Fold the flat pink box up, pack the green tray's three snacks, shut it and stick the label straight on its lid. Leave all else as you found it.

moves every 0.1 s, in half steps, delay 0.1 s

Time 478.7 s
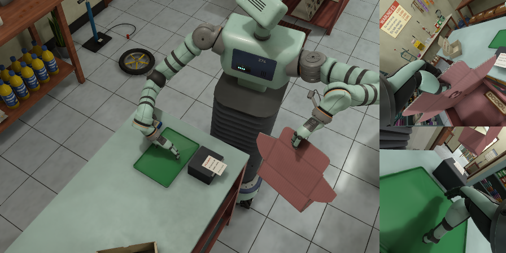C554 R481837466503600501587497451081t513483600i518596601m503596602e464804546 L591747413493600494575509566000t514467604i519457606m504456604e677727458

R554498585503498495500e505520573
R554498585505498496500e505512573
R555500584505500496500e507508572
R549516573505500496500e516512564
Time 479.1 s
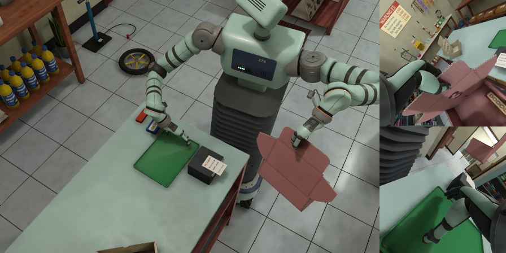C554 R493837484505600502587497452081t513483600i518596601m503596602e465807563 L591746413493600494575509566000t514467604i519457606m504456604e677727458

R537536558e526520551
R522532536
R510512515
hold
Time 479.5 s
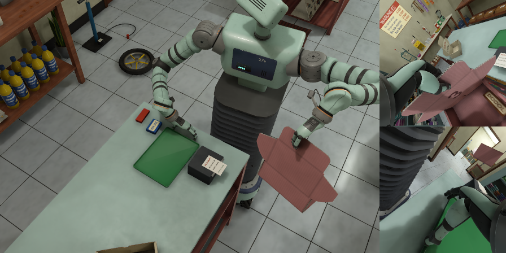C554 R498842491505600504588498452081t508481598i518596601m503596602e469810570 L592747413493600494575509566000t514467604i519457606m504456604e677727458

Rt506502502
Rt507503502
R502498509t508503502
R506486511t508504502
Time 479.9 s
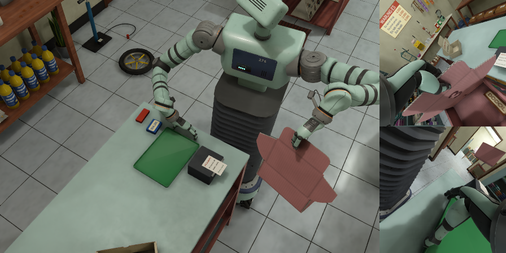C554 R499842492505600504588497452081t514483600i518596601m503596602e469810570 L591747413493600494575509566000t514467604i519457606m504456604e677727458

R507482512499502496500t502502501
R510492515t498500500
R508506509
R501516502
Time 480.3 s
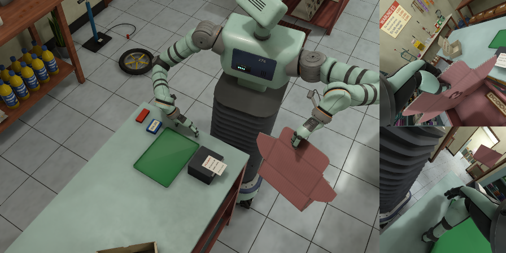C554 R500841494507600504587496451081t514483600i518596601m503596602e469809573 L591747413493600494575509566000t514467604i519457606m504456604e677727458

R495512494
R489502486
R483498475498500501500
R475498466497500503500e499504467
